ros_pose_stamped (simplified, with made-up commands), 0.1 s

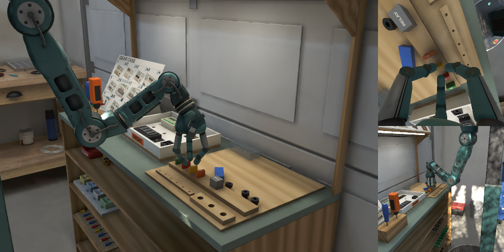R 456 -156 912, 0 0 -100, -50 87 0, 22, tips 0 -19 152, 16 9 152, -16 10 152. Base. Camera -148 -1057 1389, 52 79 -32, 83 -56 -1
pose: {position: {x: 0.4563, y: -0.1565, z: 0.9116}, orientation: {x: 0.260, y: -0.966, z: 0.001, w: 0.001}}
gripper: {position: 0.0215}
thumb: {thumb_x: 0.0000, thumb_y: -0.0195, thumb_z: 0.1521}
index: {index_x: 0.0162, index_y: 0.0093, index_z: 0.1524}
middle: {middle_x: -0.0165, middle_y: 0.0095, middle_z: 0.1522}
base: {forward: 0.0000, left: 0.0000, turn_left: 0.000}

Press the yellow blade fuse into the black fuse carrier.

pose: {position: {x: 0.4565, y: -0.1559, z: 0.9116}, orientation: {x: 0.259, y: -0.966, z: 0.001, w: 0.000}}
gripper: {position: 0.0217}
thumb: {thumb_x: 0.0000, thumb_y: -0.0190, thumb_z: 0.1517}
index: {index_x: 0.0159, index_y: 0.0094, index_z: 0.1520}
middle: {middle_x: -0.0165, middle_y: 0.0095, middle_z: 0.1518}
